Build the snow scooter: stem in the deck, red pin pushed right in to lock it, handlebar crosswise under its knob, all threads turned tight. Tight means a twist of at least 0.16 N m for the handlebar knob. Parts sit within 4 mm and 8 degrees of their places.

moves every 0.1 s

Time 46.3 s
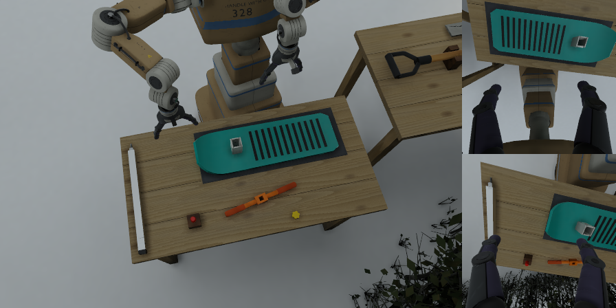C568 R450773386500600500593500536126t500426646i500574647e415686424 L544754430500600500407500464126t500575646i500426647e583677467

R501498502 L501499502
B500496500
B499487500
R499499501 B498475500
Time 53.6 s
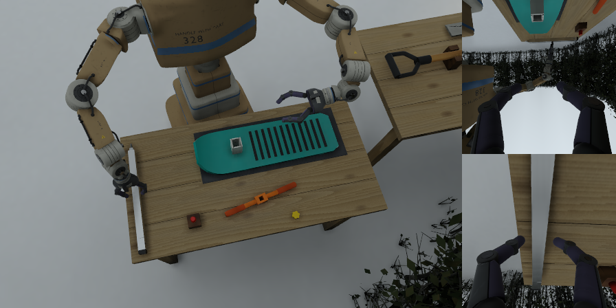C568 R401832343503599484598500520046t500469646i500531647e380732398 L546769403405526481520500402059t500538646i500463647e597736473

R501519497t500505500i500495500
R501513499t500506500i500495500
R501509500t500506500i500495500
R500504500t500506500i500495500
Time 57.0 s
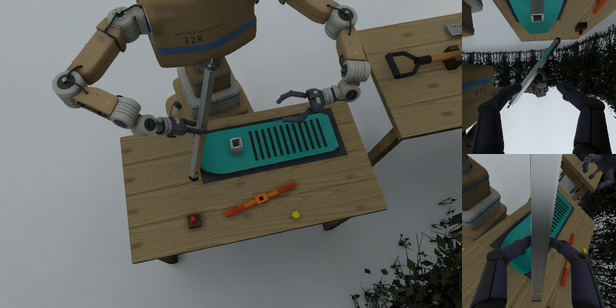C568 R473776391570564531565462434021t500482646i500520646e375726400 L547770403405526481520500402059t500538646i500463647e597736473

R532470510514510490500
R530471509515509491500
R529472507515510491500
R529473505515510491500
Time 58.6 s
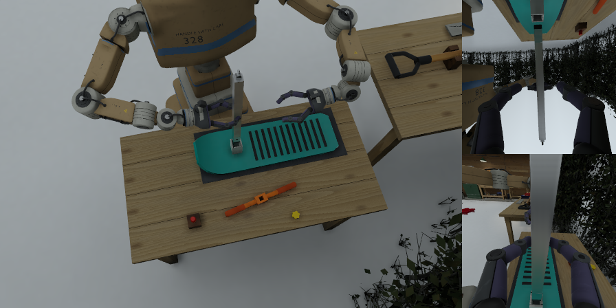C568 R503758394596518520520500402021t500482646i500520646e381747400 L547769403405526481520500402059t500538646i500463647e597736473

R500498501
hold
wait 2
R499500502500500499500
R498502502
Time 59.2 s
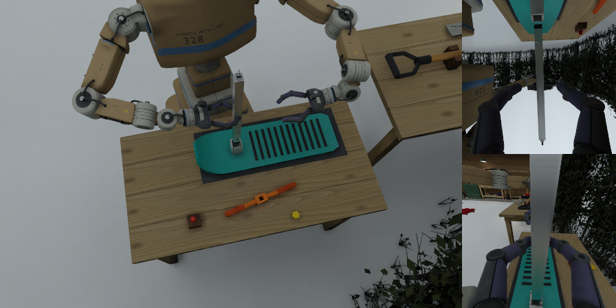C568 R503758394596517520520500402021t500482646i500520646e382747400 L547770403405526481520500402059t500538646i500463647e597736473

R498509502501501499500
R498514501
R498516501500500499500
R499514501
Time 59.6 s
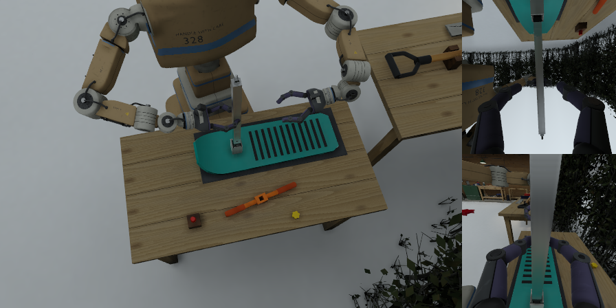C568 R503764394597516519520500402021t500482646i500520646e381750401 L547770403405526481520500402059t500538646i500463647e597736473

R500518502
R500522502e504508502
R499525501e504508502
R499525501
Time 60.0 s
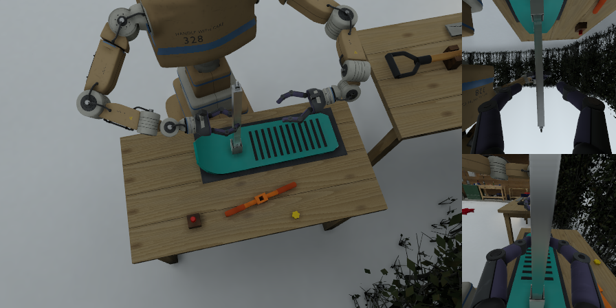C568 R503774395597516520520500402021t500482646i500520646e382753402 L547769403405526481520500402059t500538646i500463647e597736473

R499522501
R499517501
R499512501
R500508501
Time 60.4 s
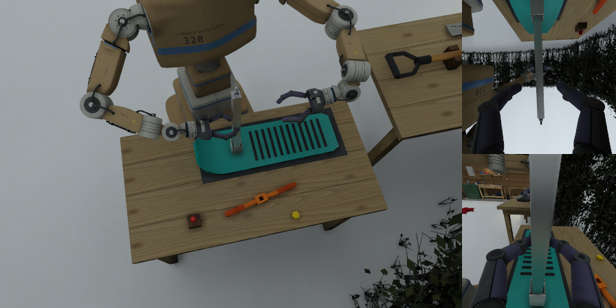C568 R503781395597516520520500402021t500482646i500520646e382757403 L547770403405526481520500402059t500538646i500463647e597736473

R500504501
R499502501
R499500501
hold
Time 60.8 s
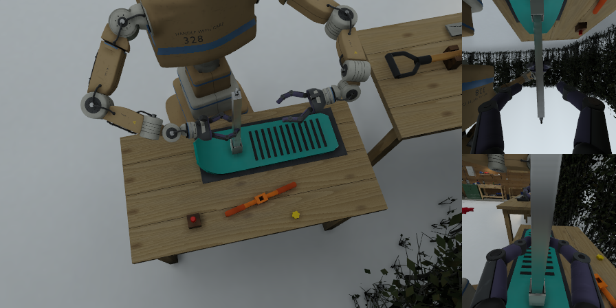C568 R503782395597516519520500402021t500482646i500520646e383758403 L547769403405526481520500402059t500538646i500463647e597736473

hold
R498500501t500513495i500480492
R497500501t500501500i500499500
R494499500t500498500i500502500
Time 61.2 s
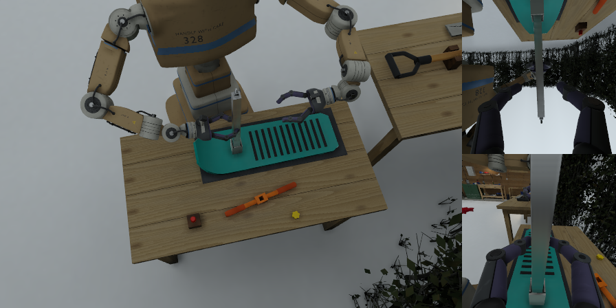C568 R502782394597516519520500402024t500481646i500522646e383758404 L547770403405526481520500402059t500538646i500463647e597736473

R490498499t500496500i500504500
R483497497500501500500t500488500i500509500
R477496495501502500500t500483500i500515500
R470499490502507500500t500487500i500510500
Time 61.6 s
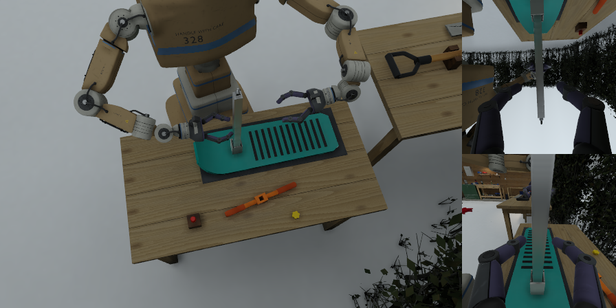C568 R495782393597516517517501402049t500467646i500533647e377757405 L547769403405526481520500402059t500538646i500463647e597736473

R468504483503512500500t500494500i500505500
R470513475504516500500
R475521468505519500500e485506513
R479528464504520501500e493509510
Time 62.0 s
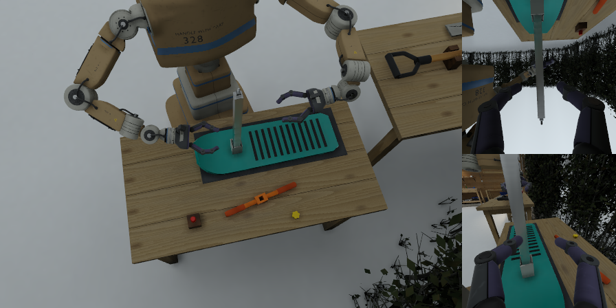C568 R483788381599516495494507400054t500464646i500535646e368757412 L547769403405526481520500402059t500538646i500463647e597736473

R482530462502519502500e499510507 L498499501
R483529463500517503500 L491503500
R481530463500517503500 L482509498
R480529464500517504500 L473515496
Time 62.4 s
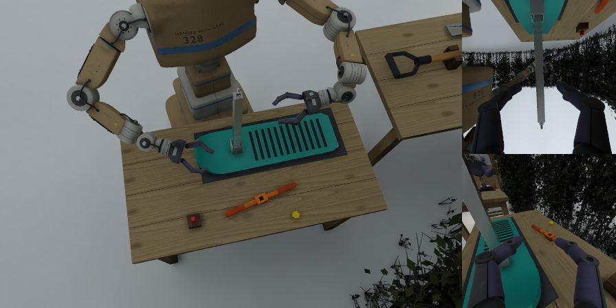C568 R475801364594520472470507405054t500464646i500535646e367761414 L542772402405526481519500402059t500538646i500462647e596738472

R478529464500518504500 L466520495
R477527466500518505500 L462523494
R474527465501519505500 L460525493
R473524466501520505500 L460524492500499500500
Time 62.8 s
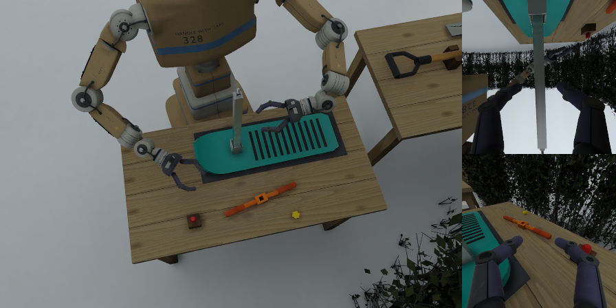C568 R465813349582526450446506416054t500464646i500535646e369766416 L526782399405526481519500402059t500538646i500462647e592748470

R472524467501521506500 L459523492
R474521469501520506500e510509500 L462520493
R477518472501519505500e512508498 L465517494
R482513477500515504500 L472513496
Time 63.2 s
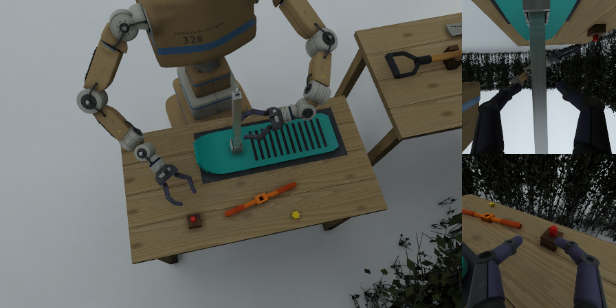C568 R454822336564533430426502433054t500464646i500535646e372770417 L511791396405526481520500402059t500538646i500462647e584755466

R486510482500512503500 L478509497
R492506489500508502500 L486505499
R497502494500505501500 L492501500
R500500498500503501500 L497499501
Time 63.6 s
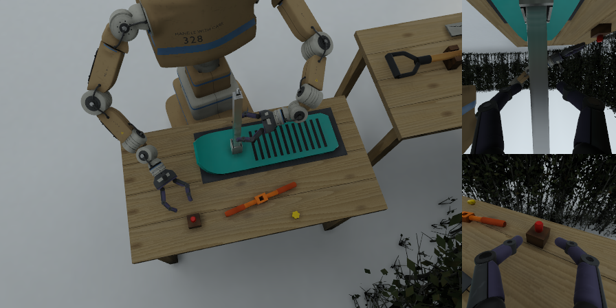C568 R451825331556534425420501440054t500464646i500535646e375772417 L506793395405526481520500402059t500538646i500462647e580758464

hold
hold
hold
hold
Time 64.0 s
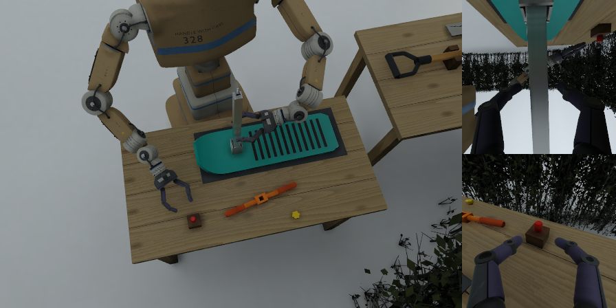C568 R451825331555535424419500441054t500464646i500535646e375773417 L506793395405526481520500402059t500538646i500462647e580758464

hold
hold
L501499501
hold
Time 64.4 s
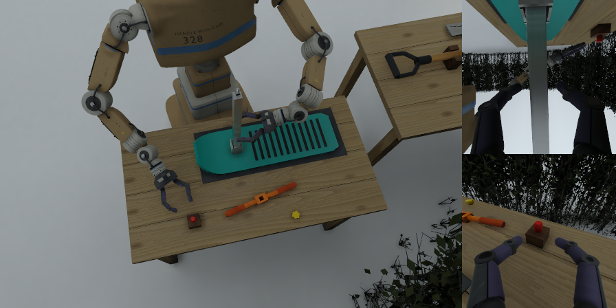C568 R451825331555535424419500441054t500464646i500535646e375773417 L506793394405526481520500402059t500538646i500462647e580758464

hold
hold
hold
hold
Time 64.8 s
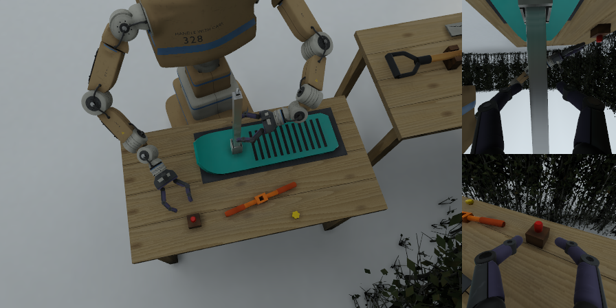C568 R451825331555535424419500441054t500464646i500535646e375773417 L506793394405526481520500402059t500538646i500462647e580758464

R506501494t500504500i500497500 L501498502t500496500i500504500
R512504486t500505500i500495500 Lt500495500i500505500
R517506481t500505500 Lt500495500i500505500
R517507480t500506500i500495500 L501499502t500495500i500505500
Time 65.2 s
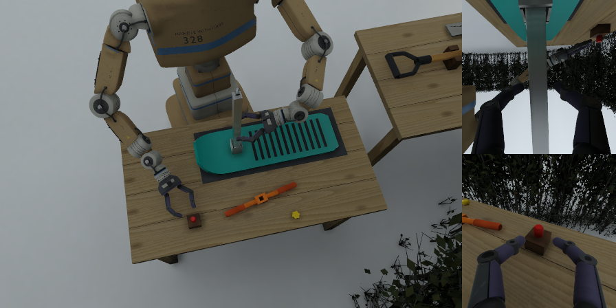C568 R456828325555534424419500441045t500469646i500531647e382774415 L506793394405526481520500402050t500533646i500467647e580758464

R516506482t500505500i500495500 Lt500494500i500506500
R512504486t500506500i500495500 Lt500494500i500506500
R509502491t500506500i500495500 Lt500494500i500506500
R506501494t500506500i500495500 Lt500494500i500506500
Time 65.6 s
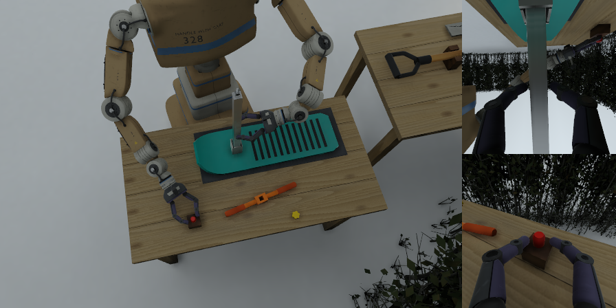C568 R460830319555534424419500441032t500477646i500525646e393776412 L506793395405526481520500402036t500526646i500474647e580758464

R503501497t500506500i500495500 Lt500494500i500506500
Rt500506500i500495500 Lt500494500i500506500
R501498501t500506500i500495500 Lt500494500i500506500
Rt500506500i500495500 Lt500499500i500506500
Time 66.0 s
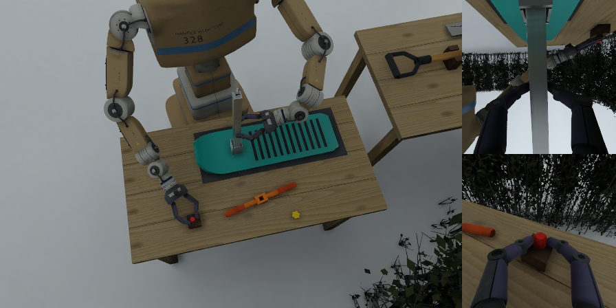C568 R461831318555535424419500441020t500483646i500520647e395776412 L506793395405526481520500402025t500520647i500479648e580758464

R500498501t500500499i500495500 Lt500494498i500509497
Rt500506497i500492497 Lt500484493i500523490
Rt500515493i500479491 Lt500475488i500534482
Rt500525488i500468482 Lt500473487i500536480
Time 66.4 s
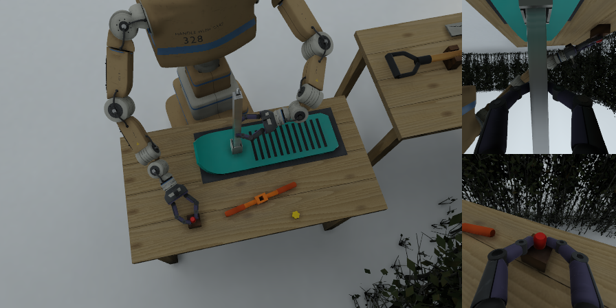C568 R461831318555535424419500441016t500485645i500518646e396776412 L506793395405526481520500402022t500519646i500481647e580758464

R500496502t500525487i500466481 Li500536480
R500486502499499501500t500525487i500465481 L500499502
R499474503 L500500502
R498463507499496505500t500524488 L500501502
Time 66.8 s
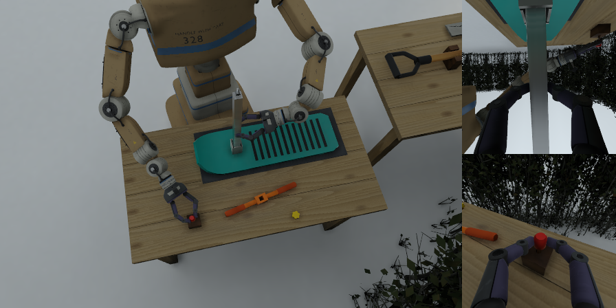C568 R461825318556535425420499440015t500486645i500517646e392774411 L506793395405526481520500402021t500519646i500481646e580758464

R498459514499492510500
R498459525499486517500 L500502502
R499464536500481521500 L500503502
R500472545501477523500 L501504502
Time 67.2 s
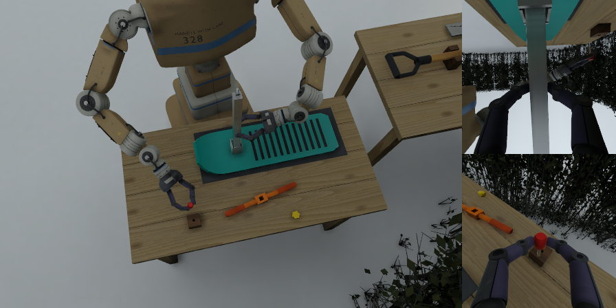C568 R460810330560548436436481426015t500486645i500517646e377762409 L506794394405525481520500402021t500519646i500481646e580758464

R502477550502475522500 L501504502
R504483553502474520500
R507487555501473518500
R508491557500472516500e499479493
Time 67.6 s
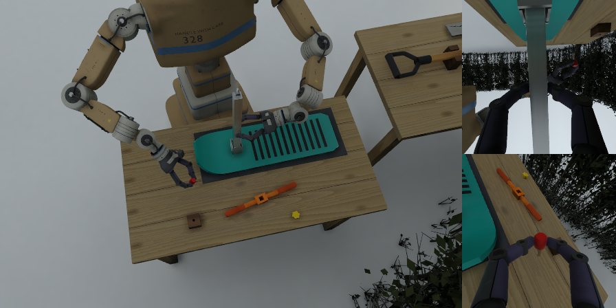C568 R462804352563565458473468409015t500486645i500517646e370751407 L506794394405525481520500402021t500519646i500481646e580758464

R510494559498470515500
R511498557496470513500
R513501556494470511500
R515503555493470509500
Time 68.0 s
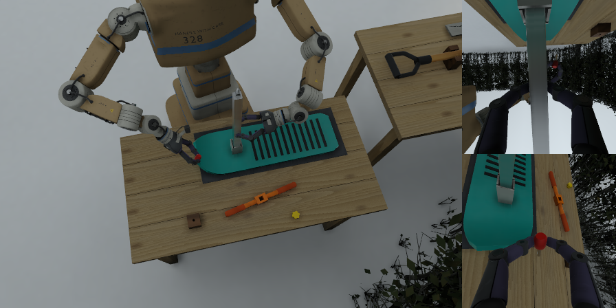C568 R467804375564574480517460410015t500486645i500517646e370746406 L506794394405525481520500402021t500519646i500481646e580758464

R516505554490470508500
R517507550488472508500
R519509548486472507500
R521511545485473507500e527507489
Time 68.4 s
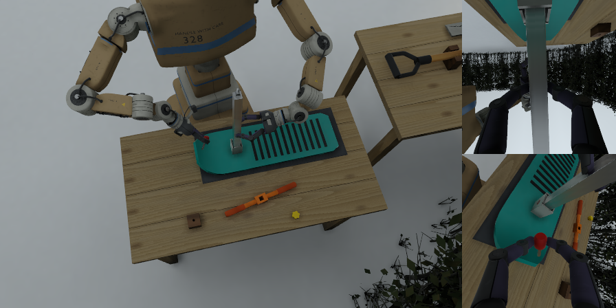C568 R474808395561579491554450433015t500486645i500517646e376748403 L506794394405525481520500402021t500519646i500481646e580758464

R521514543483474507500e534508489
R522514537481476507500e539511490
R524517534480477507500e543513491
R527519529479479507500e550514494
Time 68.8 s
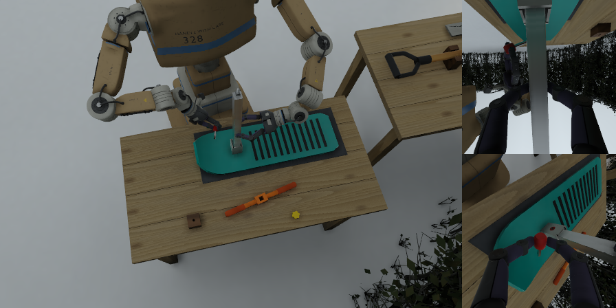C568 R484815409556582489577443470015t500486645i500517646e391752398 L506794394405525481520500402021t500519646i500481646e580758464

R528521524478480507500e553514498
R529522518479481508500
R527521511481484508500
R522517505485487507500
